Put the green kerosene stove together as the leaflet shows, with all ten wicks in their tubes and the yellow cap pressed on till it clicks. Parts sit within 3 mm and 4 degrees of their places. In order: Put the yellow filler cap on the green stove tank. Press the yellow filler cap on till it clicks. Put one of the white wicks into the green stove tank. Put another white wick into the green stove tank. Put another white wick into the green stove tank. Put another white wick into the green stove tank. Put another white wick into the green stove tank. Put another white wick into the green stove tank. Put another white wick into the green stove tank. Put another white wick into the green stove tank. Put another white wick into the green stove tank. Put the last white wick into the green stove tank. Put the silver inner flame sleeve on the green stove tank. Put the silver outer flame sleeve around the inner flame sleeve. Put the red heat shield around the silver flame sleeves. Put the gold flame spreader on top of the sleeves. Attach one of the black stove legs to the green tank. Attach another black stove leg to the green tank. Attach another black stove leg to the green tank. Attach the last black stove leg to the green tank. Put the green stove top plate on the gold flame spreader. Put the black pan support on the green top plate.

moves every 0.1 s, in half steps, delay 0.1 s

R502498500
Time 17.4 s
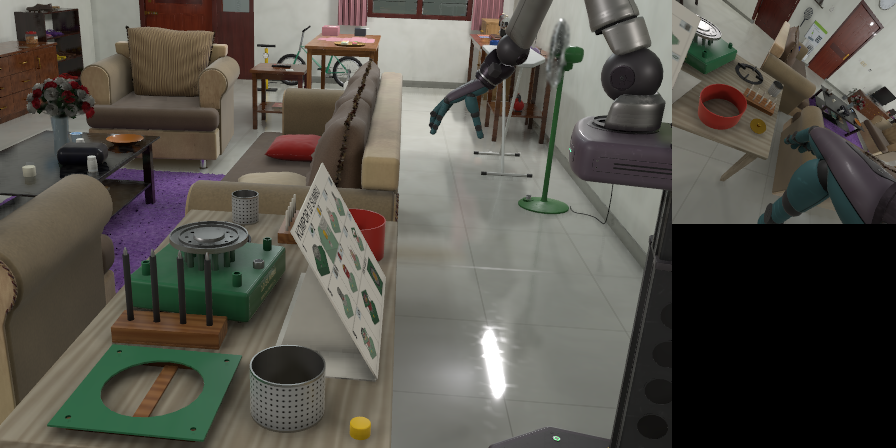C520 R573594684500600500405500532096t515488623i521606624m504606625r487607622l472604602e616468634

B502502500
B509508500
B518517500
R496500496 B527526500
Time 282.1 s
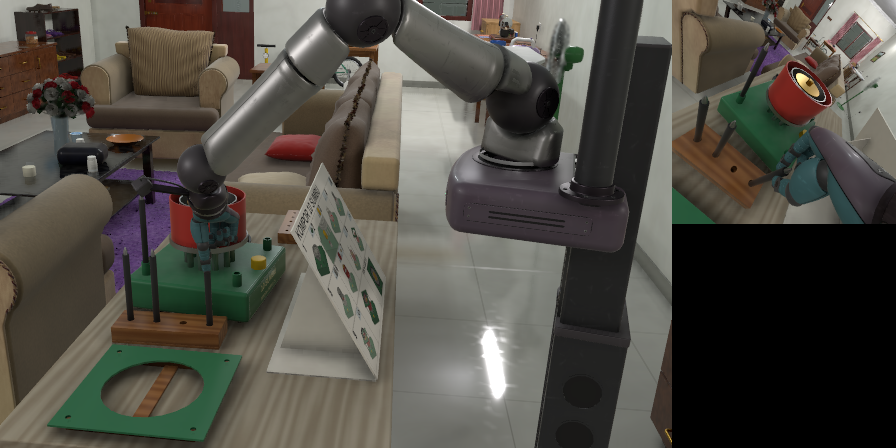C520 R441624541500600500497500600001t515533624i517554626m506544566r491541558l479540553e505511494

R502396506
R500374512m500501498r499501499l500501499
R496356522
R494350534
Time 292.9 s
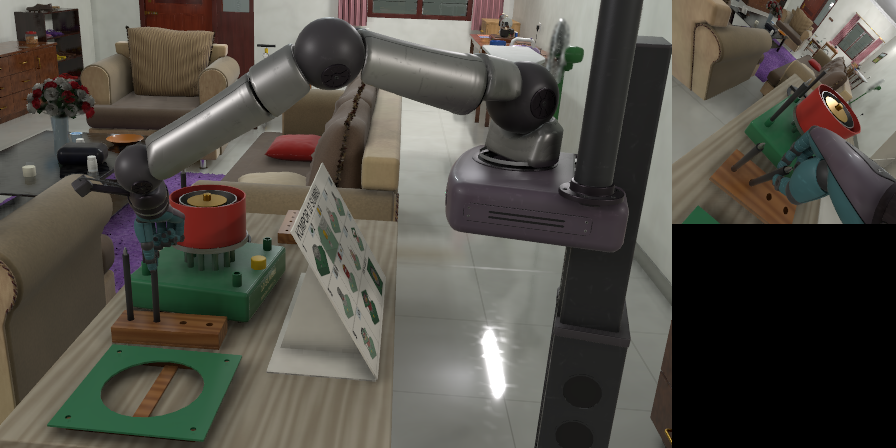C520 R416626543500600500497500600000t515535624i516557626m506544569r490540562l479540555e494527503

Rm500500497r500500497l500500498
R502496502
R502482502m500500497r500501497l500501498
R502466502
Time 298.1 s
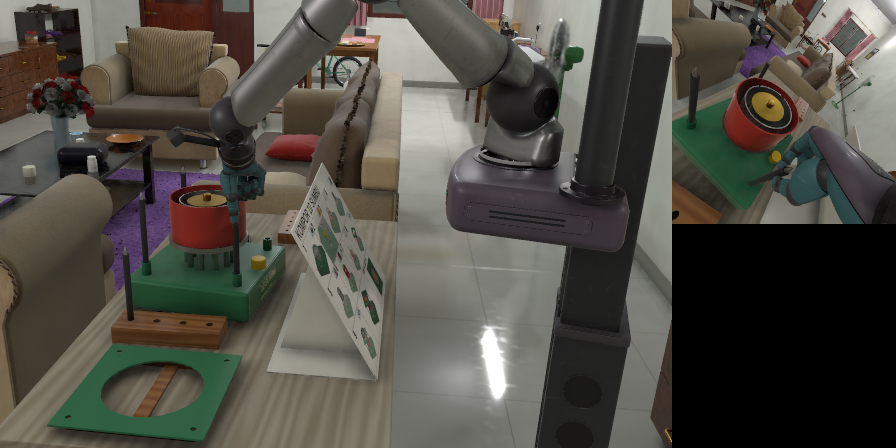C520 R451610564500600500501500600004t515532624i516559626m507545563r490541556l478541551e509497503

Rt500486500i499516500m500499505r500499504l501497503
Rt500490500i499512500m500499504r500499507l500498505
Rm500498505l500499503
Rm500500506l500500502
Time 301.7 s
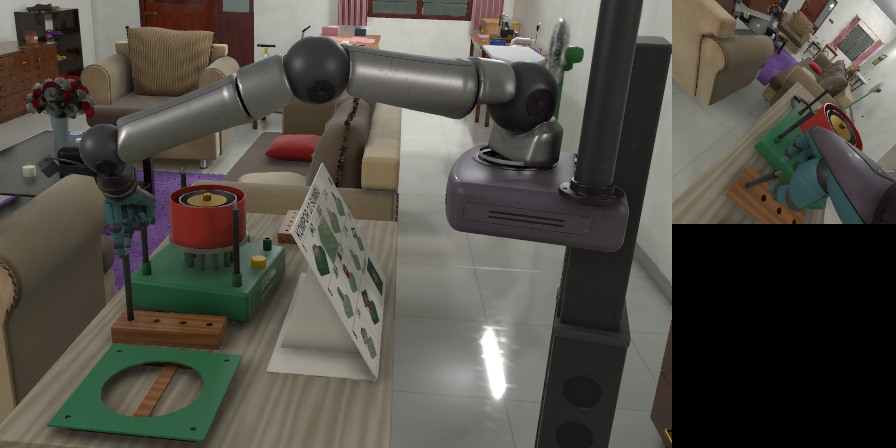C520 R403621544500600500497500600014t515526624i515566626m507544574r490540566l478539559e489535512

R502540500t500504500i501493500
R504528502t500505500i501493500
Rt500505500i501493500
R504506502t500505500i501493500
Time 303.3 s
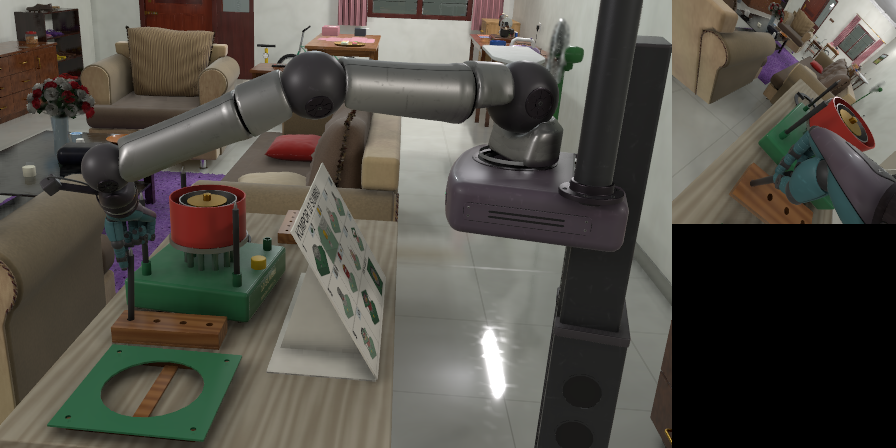C520 R403626544500600500497500600000t516538623i517548624m507544567r490540558l479540553e489540513

R504444502t500503499i500498499m500500497r500501498
R506428504t500502501i500502501m499499509r500499508l501498507
R518408510
R534394518t500503501i500501501m500500508
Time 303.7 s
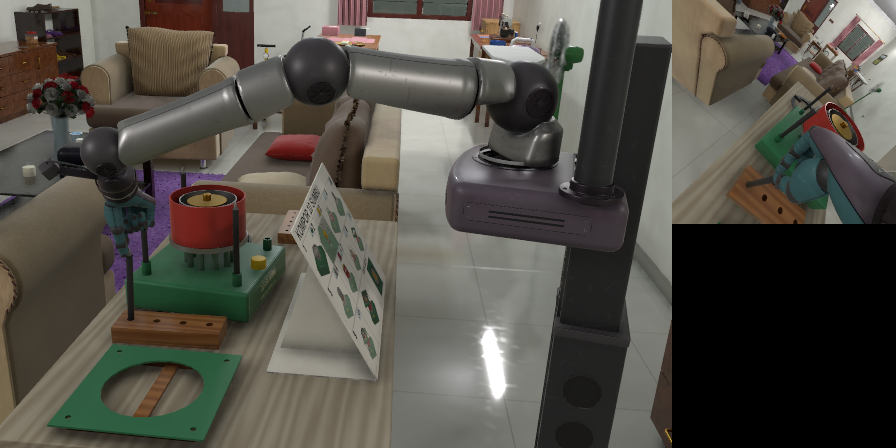C520 R404618544500600500497500600000t515537624i517550625m506543569r491540561l479539556e490534512

R562394530t500505500
R588404542t500504499i500497499
R596430546t501509497i501491497m500500498r500501499l500501499
R572458534t501513495i502487495m500500497r500500497l500500497
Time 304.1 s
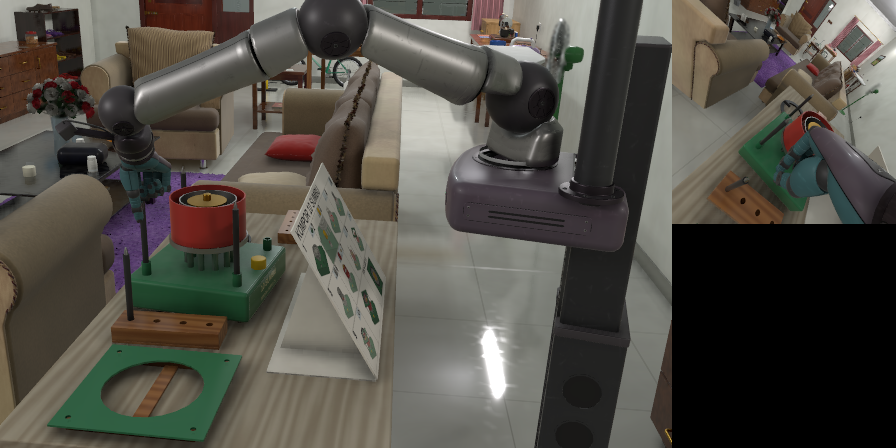C520 R414602550499600500497500600000t515540625i517551625m506544574r490540565l479539559e498512508

Rt501514495i502487495m500500497
Rt501509497i502492497m500500497r500500497l501500497
Rt501504499i501496499m500500497r500500497l501501498
R504498502i501497499m500500497l500501498
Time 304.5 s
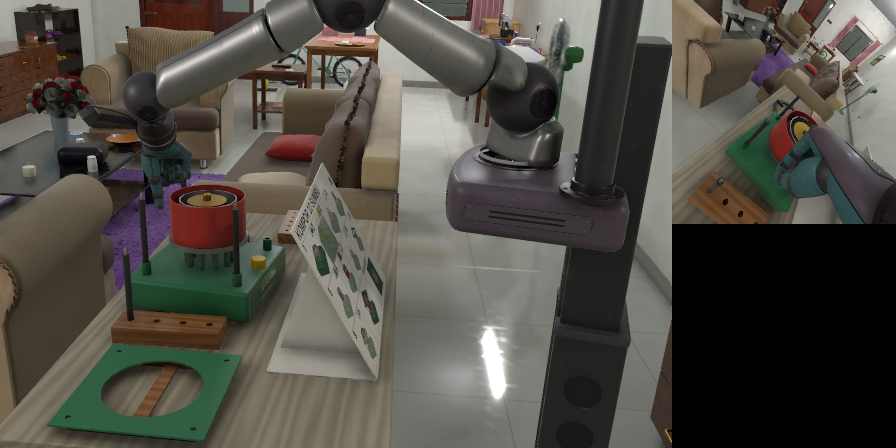C520 R419599552500600500497500600000t514541624i517551625m506544570r490540562l479539556e500508507

Rt501503498m500500497r499501498
Rm500500499
Rr500501500
Rm500500501
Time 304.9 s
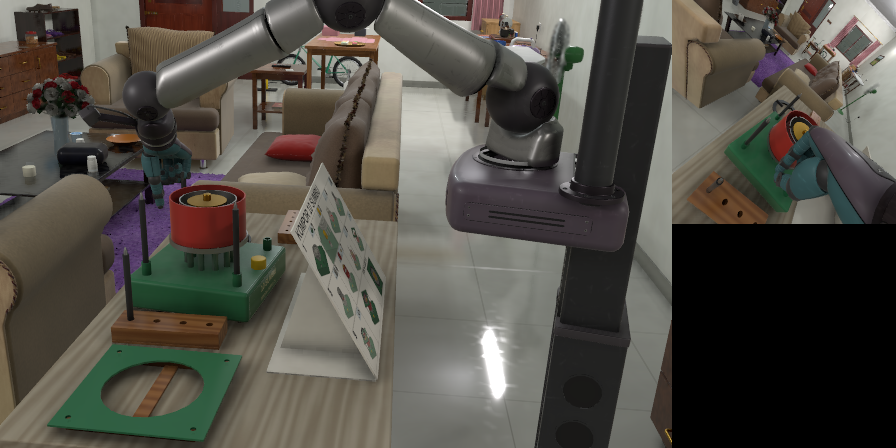C520 R419599552500600500497500600000t515539624i517551625m506544567r490541560l479540554e500507507

R502498500t500504499l500500501
R496492498t500498500i499503501m500500502r500500502
R486486492t500487501i498515502m500500504r499500503l500500502
R468494484t500481500i498526501m500500506r499500504
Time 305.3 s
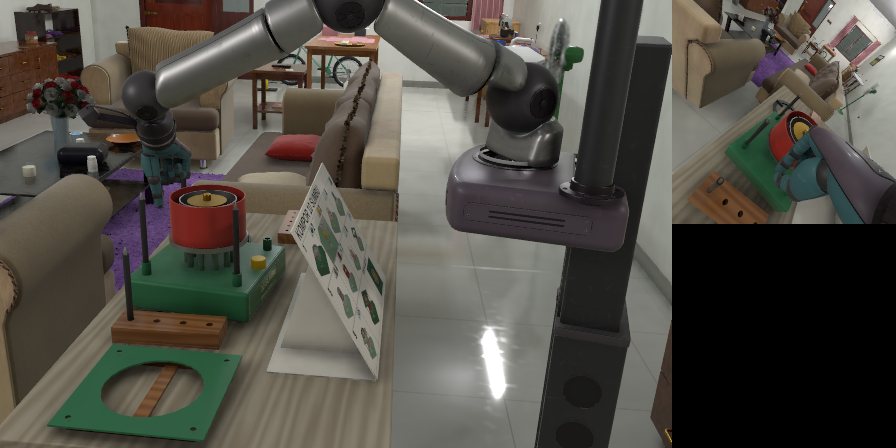C520 R418599552500600500497500600000t515536624i516555627m506544570r490541562l478540555e500508507

R448510474t500483500i499519499l500500502
R436530468r500500502l500500502
R432548466r500500502
R444566470t500499500l500500502
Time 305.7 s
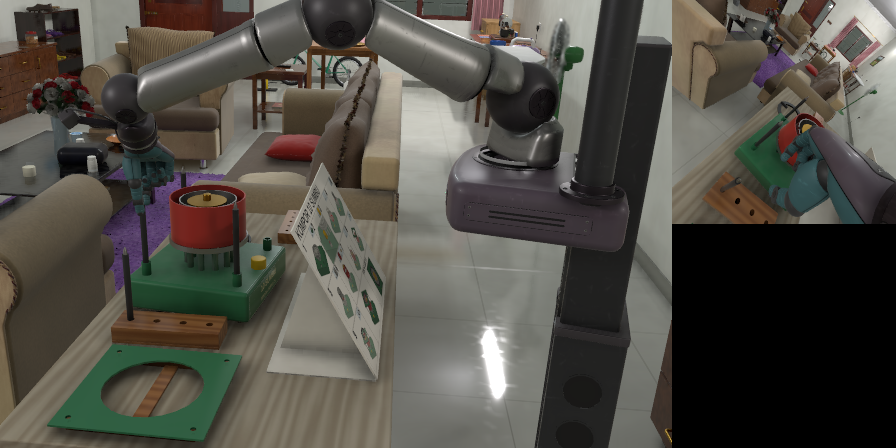C520 R409602547500600500497500600024t515520624i515574626m506544574r490541565l478540558e495517509

R460578478r500499501l501500501
R480574488
R492560496t500501501i499499500l501499501
R498536498
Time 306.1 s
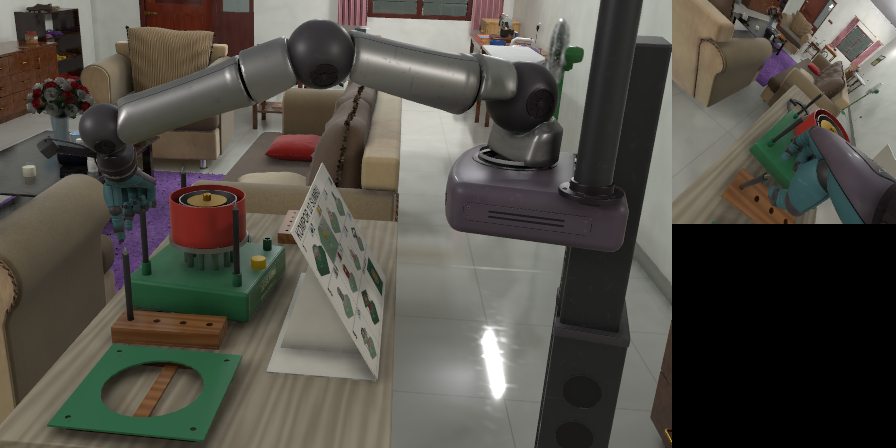C520 R404612544500600500497500600025t515519624i515574626m506544574r490540566l479540559e491528511

R502518500t500501500i500499500
hold
hold
hold
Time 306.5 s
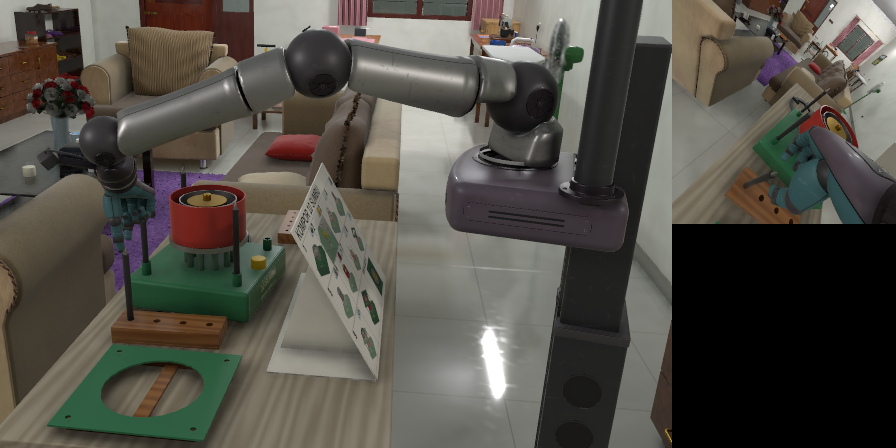C520 R404616544500600500497500600023t515521624i515574626m506544574r490540566l479539560e490532511

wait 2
R502510502500502500500t500505500i500494500
R502524504
R504538504i500494500
R504544504t500504500i500493500
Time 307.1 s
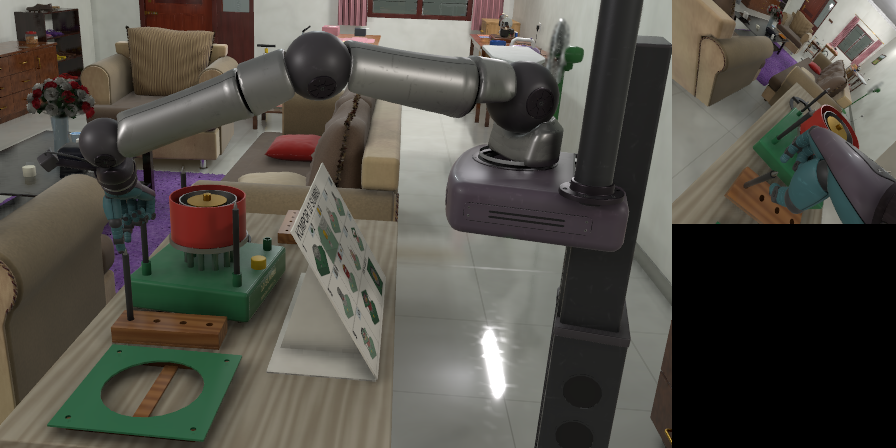C520 R403618544500600500498500600017t515525624i515569626m506544574r490540566l479539560e490534512

R504544502t500504500i500494500
R504538502t500504500i500493500
R504528502t500504500i501493500
Rt500504500i501493500
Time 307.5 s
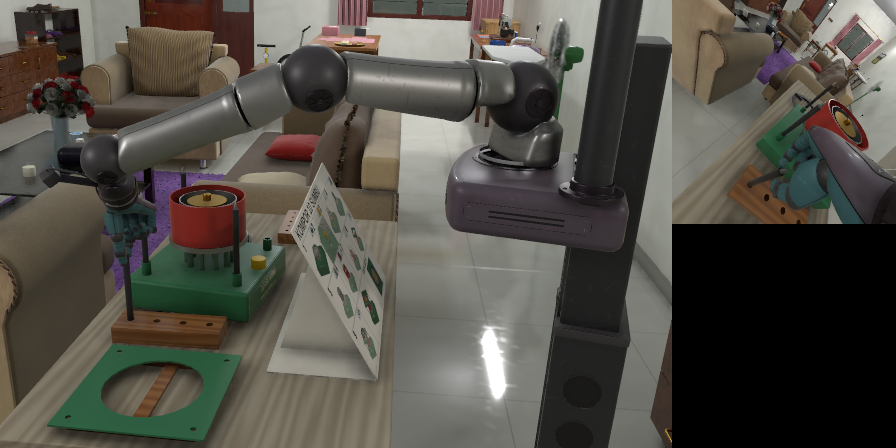C520 R404624544500600500498500600010t515528624i515562626m506544574r490540566l479539560e489538512

Rt500504500i501493500
Rt500505500i501493499
Rt500502499i500496498
Rt501507498i501492497m500500499r500500499l500500499
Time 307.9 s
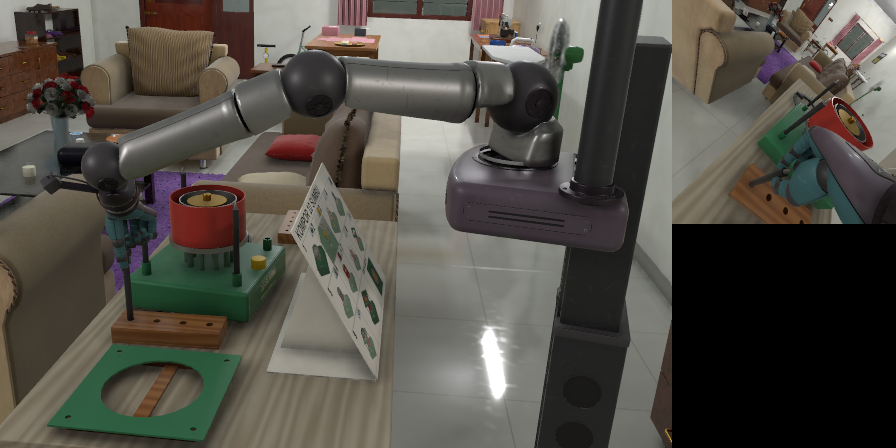C520 R404626544500600500498500600003t515531625i516555626m506544574r490540566l479539560e489539513

Rt501511496i502489495m500500497r500500497l501500497
Rt501513496i502487495
Rm500500497r500500497l501501497
Rm500500497r500500497l501500497
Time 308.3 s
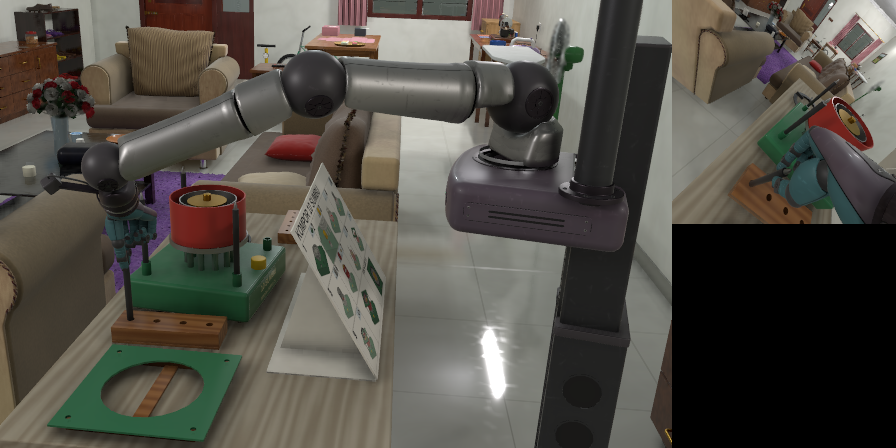C520 R404626544500600500498500600002t515532624i516554625m506544572r490540564l479539557e489539513

Rm500500497
Rm500500497r500500497l500500498
R502494502
R502482502m500500497r500501497l500500498
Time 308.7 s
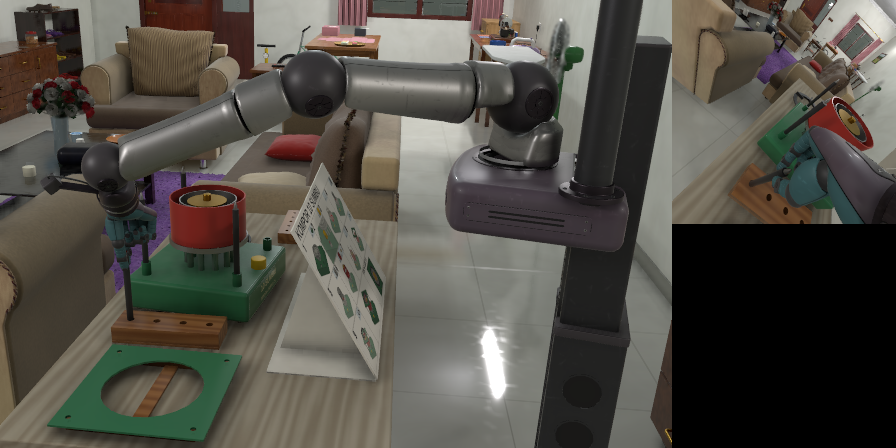C520 R404626544500600500498500600001t515533624i516554625m506544568r490540561l479539554e489539513

R502464502
R504444502m500500497r500501498l500501498
R508426502
R520406508
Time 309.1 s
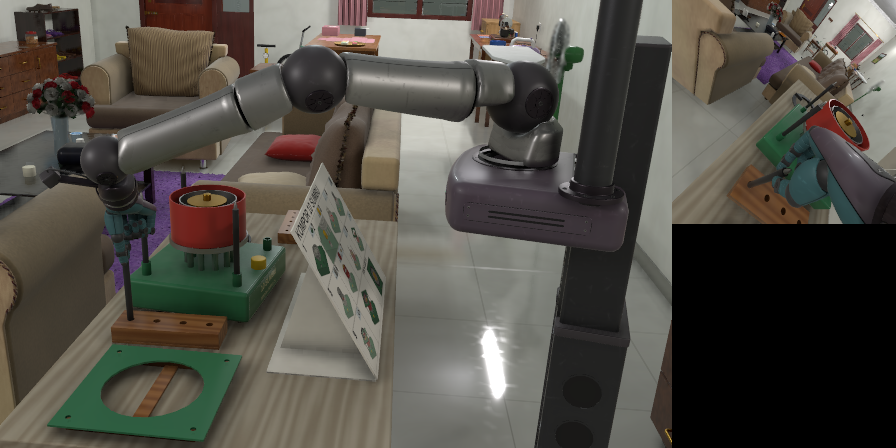C520 R403621544500600500498500600002t515533624i516554625m507544565r490540558l479540552e490534512

R536394518m500501498r500501499l500501499
R562394530
R586404542
R608424554500502500500r500501499l500501500
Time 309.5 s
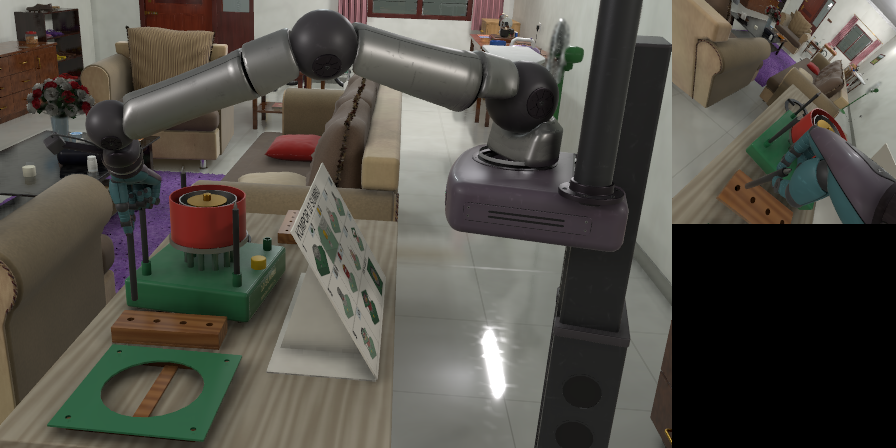C520 R407608546500600500498500600002t515533624i516554625m507545563r490541557l478541551e493522510

R622442560
R630460566
R632470570502502498500
R630474574
